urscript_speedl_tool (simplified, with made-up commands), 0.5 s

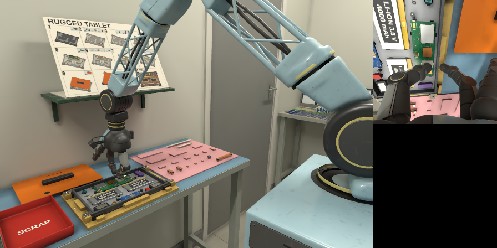R -259 411 869, -8 99 10, -67 -13 73, 18, tips 0 -19 173, 30 125 157, 0 22 178, -30 124 157. Base. Camera 461, 0 25 97, 100 0 0

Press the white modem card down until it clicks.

speedl(in_tool([0.000, 0.008, -0.046, 0.01, 0.00, 0.00]), a=5)
rq_move(213)
set_thumb([0.000, -0.008, 0.003])
set_index([0.000, 0.000, 0.000])
set_middle([0.000, 0.000, 0.000])
set_ring([0.000, 0.000, 0.000])
set_base([0.000, 0.000, 0.000])
